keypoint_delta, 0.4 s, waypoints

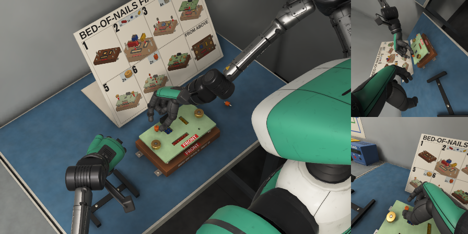R -65 1062 791, -38 88 -30, -70 -6 71, 14, tips 15 26 125, 15 67 126, 6 44 74, -10 40 66, -21 39 59. L -183 1015 630, -33 90 29, -55 7 -83, 46, tips 15 -17 124, 24 -78 126, 6 -78 126, -10 -40 66, -22 -39 60. Camera 1156, -1 80 61, 100 1 0

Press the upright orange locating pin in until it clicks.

R489494496522512515521510501t500500500i500500500m500500500r500500500l499500500 L500500500t500501500i500500500m500500500r500500500l500500500
